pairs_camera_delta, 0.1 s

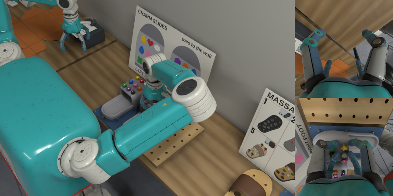R 28 37 1313, 1 69 72, -100 -1 2, 33, tips 0 -23 123, 22 0 123, 0 24 123, -26 0 123. L -303 -233 1485, 0 69 73, 67 54 -51, 109, tips 0 61 123, 61 0 123, 0 -61 123, -61 0 123. Base. Camera 1075, -1 -69 -73

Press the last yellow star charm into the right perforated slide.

R: position x=+2 y=-16 z=-23 rotation rx=+0.0 ry=+0.0 rz=+0.0 grip=-2 thumb thumb_x=+0 thumb_y=+0 thumb_z=+0 index index_x=+1 index_y=+0 index_z=+0 middle middle_x=+0 middle_y=-1 middle_z=+0 ring ring_x=+2 ring_y=+0 ring_z=+0 | L: position x=+0 y=+0 z=+0 grip=-1 thumb thumb_x=+0 thumb_y=+0 thumb_z=+0 index index_x=+0 index_y=+0 index_z=+0 middle middle_x=+0 middle_y=+0 middle_z=+0 ring ring_x=+0 ring_y=+0 ring_z=+0 | base forward=+0 left=+0 turn_left=+0.0
